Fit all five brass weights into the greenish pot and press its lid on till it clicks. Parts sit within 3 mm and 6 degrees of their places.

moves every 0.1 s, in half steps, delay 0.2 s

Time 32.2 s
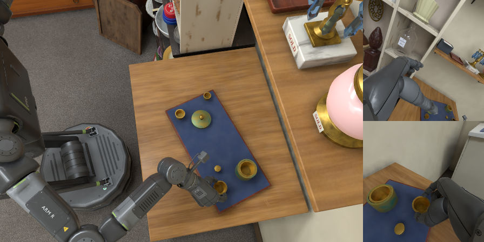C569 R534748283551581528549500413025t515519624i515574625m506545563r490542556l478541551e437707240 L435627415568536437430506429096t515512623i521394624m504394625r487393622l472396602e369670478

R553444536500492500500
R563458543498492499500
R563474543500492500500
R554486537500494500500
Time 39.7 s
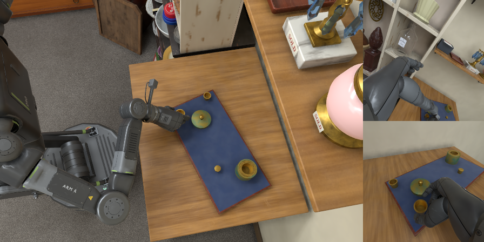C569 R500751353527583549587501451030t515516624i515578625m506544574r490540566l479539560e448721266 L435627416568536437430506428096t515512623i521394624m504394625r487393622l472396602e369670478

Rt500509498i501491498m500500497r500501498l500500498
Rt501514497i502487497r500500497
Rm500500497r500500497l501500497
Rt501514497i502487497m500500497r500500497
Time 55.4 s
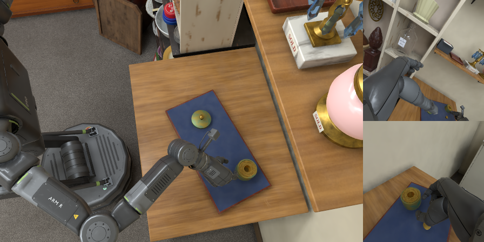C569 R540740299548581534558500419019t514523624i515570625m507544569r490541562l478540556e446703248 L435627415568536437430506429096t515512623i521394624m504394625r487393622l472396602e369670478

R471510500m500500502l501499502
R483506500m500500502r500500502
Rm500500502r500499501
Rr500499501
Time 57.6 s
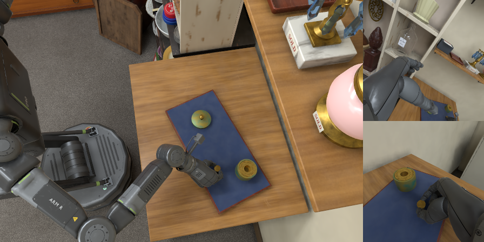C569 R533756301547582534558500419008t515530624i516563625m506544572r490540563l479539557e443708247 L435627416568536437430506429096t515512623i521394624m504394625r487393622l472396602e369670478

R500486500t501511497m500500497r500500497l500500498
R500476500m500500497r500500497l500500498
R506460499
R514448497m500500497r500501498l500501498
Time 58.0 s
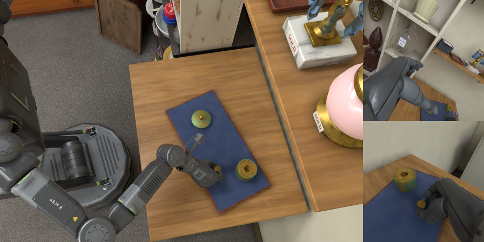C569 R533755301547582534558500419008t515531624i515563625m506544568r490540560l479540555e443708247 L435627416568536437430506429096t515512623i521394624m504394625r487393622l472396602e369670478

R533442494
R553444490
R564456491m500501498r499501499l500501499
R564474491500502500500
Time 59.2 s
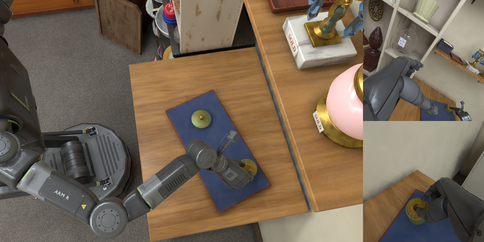C569 R556740297547582534558500418008t515531624i515563625m506545563r490542556l478542551e452703258 L435627416568536437430506429096t515512623i521394624m504394625r487393622l472396602e369670478

R507500505499500497500
R515506510499500494500
R512512511499500494500
R505516506499500494500
R501516503
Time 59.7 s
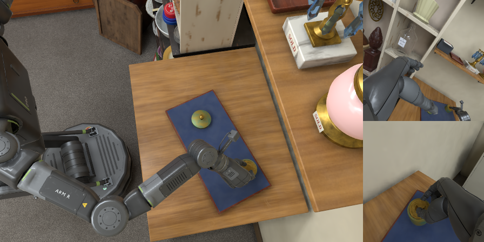C569 R558741298549581533558498418008t515531624i515563625m506545563r490542556l478542551e453704260 L435627416568536437430506429096t515512623i521394624m504394625r487393622l472396602e369670478

R498514499t500508498i501491498r500501500
R497508498t500503499i500497499
Rt500499500i500501500r500499500
R497498501t500499500i500501500r500499500
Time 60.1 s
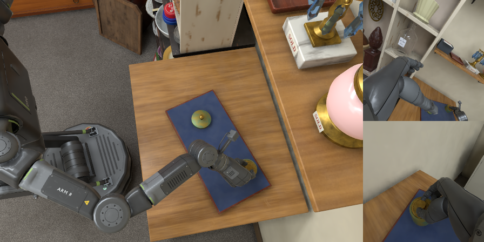C569 R558745299550580533558497418008t515531624i515563625m506545563r490543556l478542551e453706261 L435627416568536437430506429096t515512623i521394624m504394625r487393622l472396602e369670478

Rt500498500i500502500
hold
Rt500498500
hold
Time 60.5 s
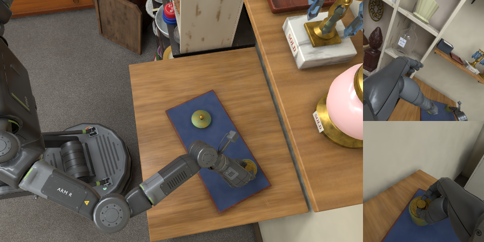C569 R558745299550580533558497418011t515529624i515566625m506545563r490542556l478542551e453706261 L435627416568536437430506429096t515512623i521394624m504394625r487393622l472396602e369670478

Rm500500501r500500501l500500501
Rt500498500
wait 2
R492484509
R482470519t500498501
R467466538500496500500t500499501m500499503r500500502l500500501
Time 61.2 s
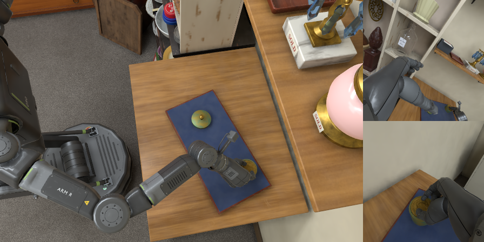C569 R558745299550580533558497418013t515528623i515566625m506545564r490542557l478542551e453706261 L435627416568536437430506429096t515512623i521394624m504394625r487393622l472396602e369670478

R451472554501490503500i500501500r500497503l501497503
R440480570501484503500m500497505r500499506l501499503
R435486577499482502500m500500506r500500504l501498505
R432492582499480502500m500500505r500500503
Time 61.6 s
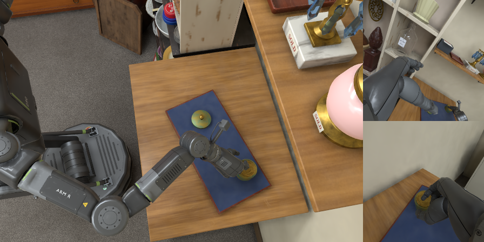C569 R549739310547580536563498422014t515526624i515567625m506543567r490540560l478540554e452704258 L435627416568536437430506429096t515512623i521394624m504394625r487393622l472396602e369670478

R432494582501480503500m500501504r500500502l500499504
R429498582501480503500r500500502l500500502
R430498581501482503500m500500502r500500502l500500502
R436500575501484503500m500500502r500500502
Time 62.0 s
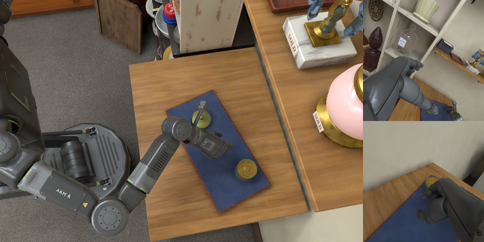C569 R535738327541581542573498432014t515526624i515568625m507543572r490540564l478539559e452706259 L435627416568536437430506429096t515512623i521394624m504394625r487393622l472396602e369670478

R445500566501484503500
R453502555499486502500
R462502544499490502500
R471502531500492500500
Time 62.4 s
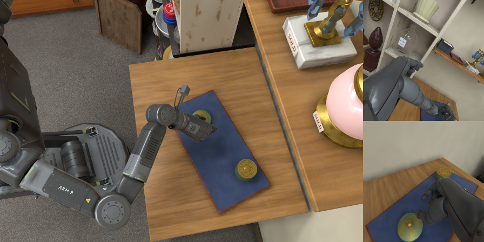C569 R523738342535582546580499440014t515526624i515568625m507543574r490540566l478539560e453708263 L435627416568536437430506429096t515512623i521394624m504394625r487393622l472396602e369670478

R480500522502494501500
R489498509
R496498502
hold
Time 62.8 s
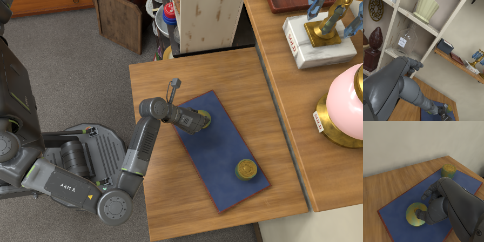C569 R518739347533582547582500443014t515526624i515568625m507543574r490540566l478539560e454708265 L435627416568536437430506429096t515512623i521394624m504394625r487393622l472396602e369670478

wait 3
R499498497
hold
R499498497
hold
hold
R502510504
R506524509
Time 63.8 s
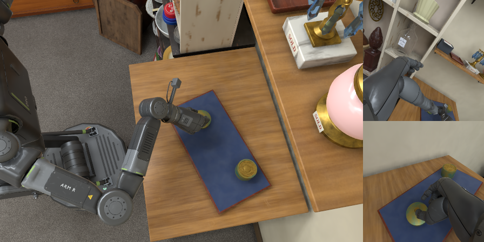C569 R519739347532582547582500443014t515526624i515568625m507543574r490540566l478539560e454708265 L435627416568536437430506429096t515512623i521394624m504394625r487393622l472396602e369670478

R507536512
R505538511
R503536507
R501528503t500503500i500498500
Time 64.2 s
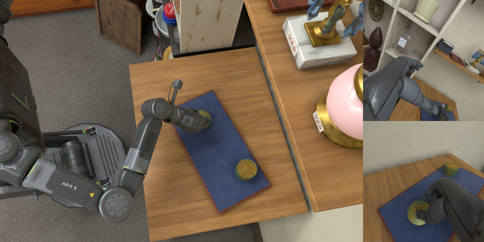C569 R520745348532582547582500443014t515526624i515568625m507543574r490540566l478539560e454710267 L435627416568536437430506428096t515512623i521394624m504394625r487393622l472396602e369670478

R500520500t500505500i500496500
R498512499t500505500i500495500
R498506499t500504500i500495500
Rt500504500i501495500
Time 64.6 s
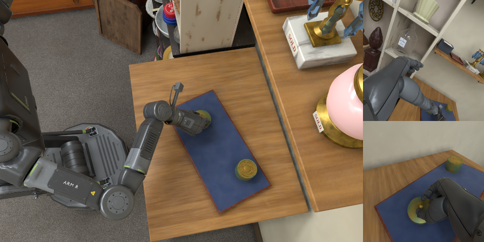C569 R520751349532582547582500443010t515530624i515565625m507543574r490540566l478539560e453713268 L435627416568536437430506429096t515512623i521394624m504394625r487393622l472396602e369670478

Rt500499500i501495500
Rt500502499i500498499
Rt500507498i500493498m500500498r500500499l501500499
Rt501514496i502489496m500500497r500500497l501500497
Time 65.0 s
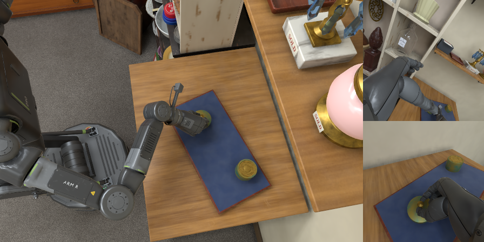C569 R520751349533582547582500443006t515531625i516561626m507543574r490540566l478539560e453713268 L435627416568536437430506429096t515512623i521394624m504394625r487393622l472396602e369670478

Rt501515496i502487496m500500497
Rm500500497r500500497l501500497
R498496499m500500497r500500497l501500497
R499488497i502487495m500500497
R502474494m500500497r500500497l500500498
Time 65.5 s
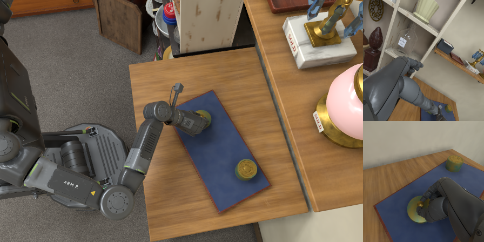C569 R520752349533582547582500443003t516533624i516560625m507543571r490540563l479539557e453713268 L435627416568536437430506429096t515512623i521394624m504394625r487393622l472396602e369670478

R509460484500502500500m500500497r500500497l500500498
R518452471500506500500
R532450449500510500500i502487496m500500497r500501498l500501498
R543454430500514500500
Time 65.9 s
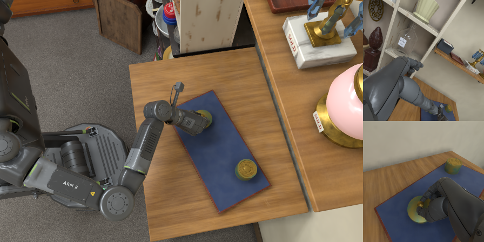C569 R521748348533582547582500443004t515533624i516560625m507544567r491540559l479539554e453712267 L435627416568536437430506429096t515512623i521394624m504394625r487393622l472396602e369670478

R551464419501516498500
R553474415501516498500m500501498r499501499l500501499
R554478414500518500500
R554482414500518500500
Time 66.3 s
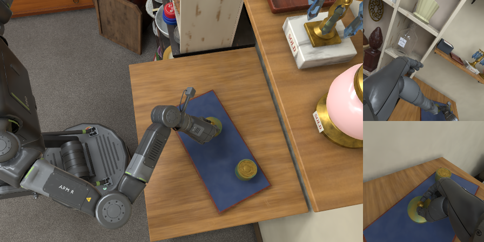C569 R530739335537582544577500436004t515533624i516560625m507544565r491541558l479540552e453707262 L435627416568536437430506429096t515512623i521394624m504394625r487393622l472396602e369670478

R554488414498518499500r500501499l500501499
R553490415498516499500
R549492422500516500500
R546494430501514498500
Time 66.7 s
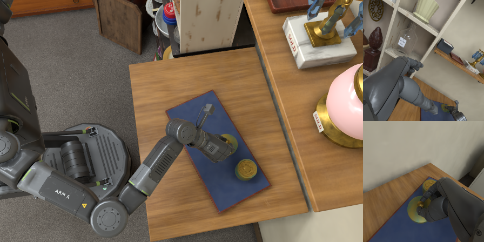C569 R544736315542582538567500426004t515533624i516560625m507545563r490542556l478542551e452703257 L435627416568536437430506429096t515512623i521394624m504394625r487393622l472396602e369670478

R536498444501512498500
R527498453498510499500
R519498469498506499500
R513496477500504500500
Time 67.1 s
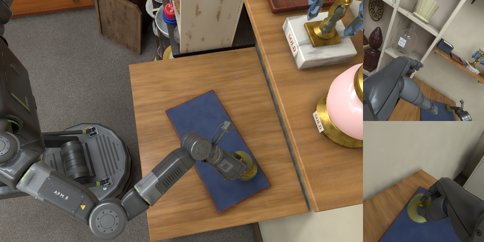C569 R552736302546582535560500420004t515533624i516560625m507545563r490542556l478542551e452702257 L435627416568536437430506429096t515512623i521394624m504394625r487393622l472396602e369670478

R505496489
hold
hold
hold
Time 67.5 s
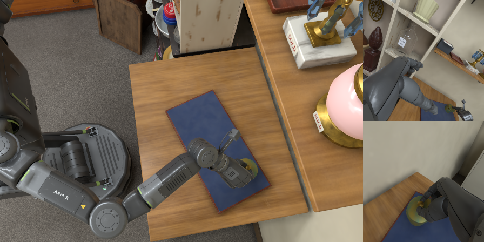C569 R556736297547582533558500418004t515533624i516560625m507545563r490542556l478542551e452701257 L435627416568536437430506429096t515512623i521394624m504394625r487393622l472396602e369670478

hold
Rt502514495r500501500
R496496502
hold
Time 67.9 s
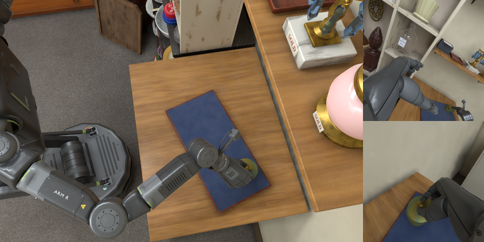C569 R556736297547582533558500418004t515533624i516560625m507545563r490542556l478542551e452701257 L435627416568536437430506429096t515512623i521394624m504394625r487393622l472396602e369670478

hold
hold
R507500505
R512504511
R510508510t503513496
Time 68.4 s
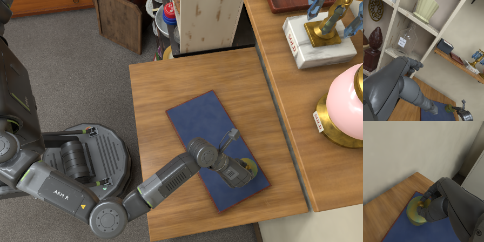C569 R555736297547582533558500418004t515534624i515561625m507545563r490543556l478542550e452701257 L435627416568536437430506429096t515512623i521394624m504394625r487393622l472396602e369670478

R504512505
R500512500
R498510499
R498508499
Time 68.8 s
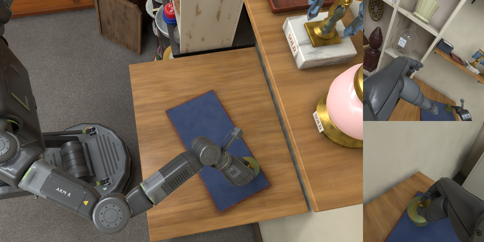C569 R558738298547582533558500418004t516534624i515561625m507545563r490543556l478542550e454702260 L435627416568536437430506428096t515512623i521394624m504394625r487393622l472396602e369670478

R497510501
hold
hold
hold
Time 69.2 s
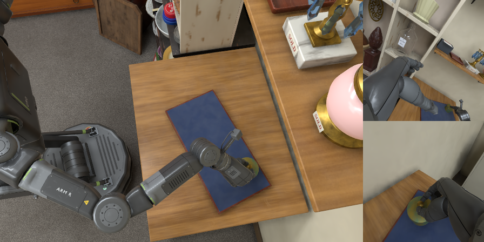C569 R558741298547582533558500418004t516534624i515561625m507545563r490543556l478542550e454703261 L435627416568536437430506429096t515512623i521394624m504394625r487393622l472396602e369670478

R497508501
R497518501
R497526501
R498532499
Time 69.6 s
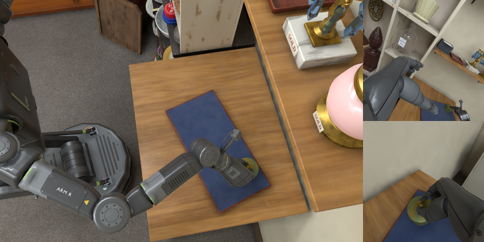C569 R558742298547582533558500418004t516533624i516560625m507545563r490543556l478542550e453704261 L435627416568536437430506429096t515512623i521394624m504394625r487393622l472396602e369670478

R500534500499500502500t498513496
R502532501
R501532503
hold
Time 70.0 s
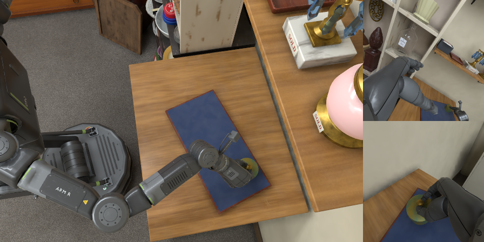C569 R558744298548581533557499418002t518534624i516558625m507545563r490543556l478542550e453705261 L434626416568536437430506429096t515512623i521394624m504394625r487393622l472396602e369670478

R502522501
R502510501
R502500501
R501492503
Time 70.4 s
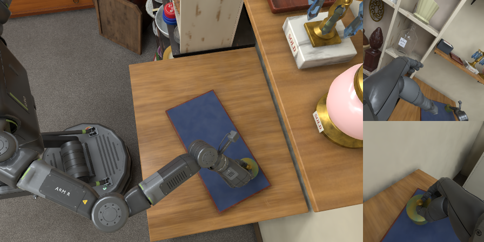C569 R557744298549581533557499418002t518534624i516558625m507545563r490543556l478542550e453705261 L434627416568536437430506429096t515512623i521394624m504394625r487393622l472396602e369671478

R499490502
R500490500
hold
Rt501513496i502488496
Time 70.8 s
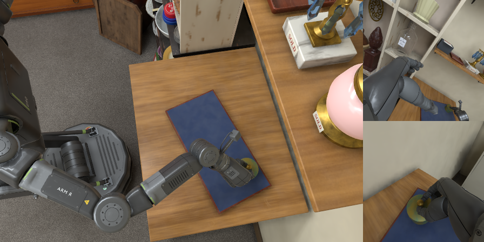C569 R558744298547582533557500418002t516534624i516559625m507545563r490543556l478542550e453704261 L435627416568536437430506428096t515512623i521394624m504394625r487393622l472396602e369670478

R499492502t501510497i501491497
R499494502t500503499i500497499
R500496500t500499500i500501500
R500496500t500499500i500501500
Rt500499500i500502500
Rt501498500i500502500
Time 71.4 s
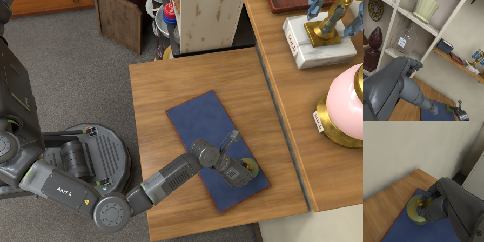C569 R558743298547582533557500418006t515532624i516560625m507545563r490543556l478542550e453704261 L435627416568536437430506429096t515512623i521394624m504394625r487393622l472396602e369670478

Rt501497500i500503500
hold
Rt500499500m500500501r500500501l500500501
Rm500500504r500497503l500498504
R497496501t499497500i499503500m500499504r500497504l501497504
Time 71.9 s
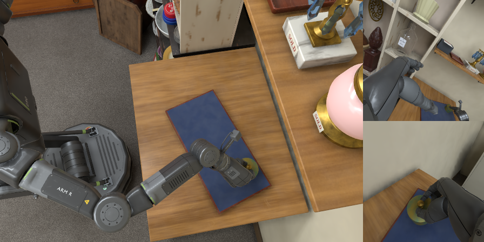C569 R558743298547582533557500418010t516529624i516563625m507545563r490543556l478542551e453704261 L435627416568536437430506429096t515512623i521394624m504394625r487393622l472396602e369670478

R497490501t499492500i499509500m499499507r500500505l500499504
R496478499t499491500i500510500m499500505r500500504l500500502
R495464497i500507500m499501504l500500502
R490452493m500500502r500500502
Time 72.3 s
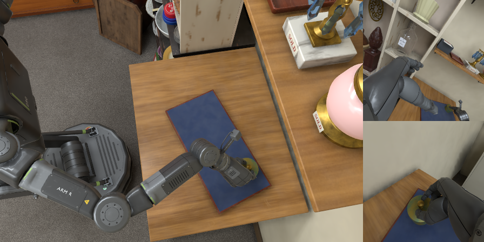C569 R558742299547582533558500418017t515524624i515569625m506543569r490541561l478540555e454704261 L435627416568536437430506429096t515512623i521394624m504394625r487393622l472396602e369670478

R480440486m500500502r500500502l500500502
R469430481t500499500m500500502
R459434472m500500502r500500502l501500502
R452442467
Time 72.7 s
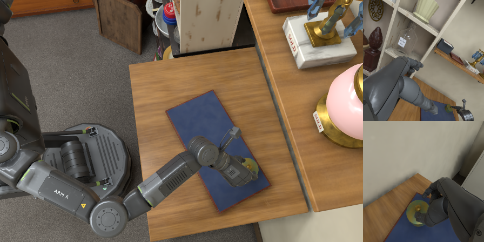C569 R554730296547582533557500418024t515520624i515574625m506544573r490541564l478540557e452699256 L435627416568536437430506429096t515512623i521394624m504394625r487393622l472396602e369670478

R452458467r500499501
R457470471l500500501
R465480476
R471486482
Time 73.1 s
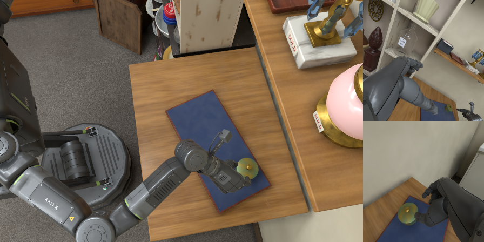C569 R546722290547582533557500418024t515519624i515574625m506544574r490540566l479539559e448696248 L435627415568536437430506429096t515512623i521394624m504394625r487393622l472396602e369670478

R482492490
hold
hold
hold
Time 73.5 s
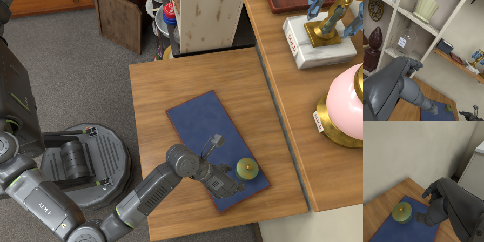C569 R541720287547582533557500418024t515519624i515574625m506544574r490540566l479539559e444694242 L435627415568536437430506429096t515512623i521394624m504394625r487393622l472396602e369670478

R499498502
hold
hold
hold
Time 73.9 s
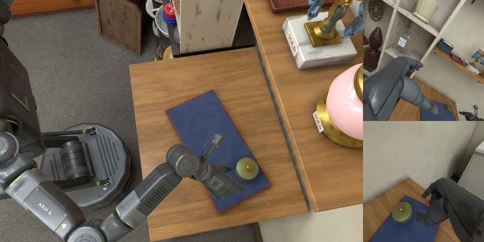C569 R541720287547582533557500418024t515519624i515574625m506544574r490540566l479539559e444694242 L435627416568536437430506429096t515512623i521394624m504394625r487393622l472396602e369670478

hold
hold
hold
hold
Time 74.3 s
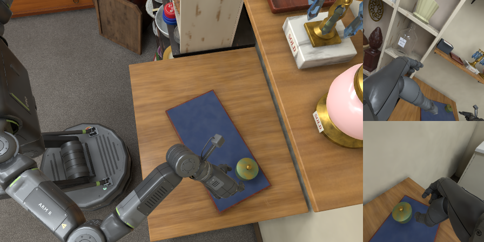C569 R541720287547582533558500418024t515519624i515574625m506544574r490540566l479539559e444694242 L435627415568536437430506429096t515512623i521394624m504394625r487393622l472396602e369670478

done
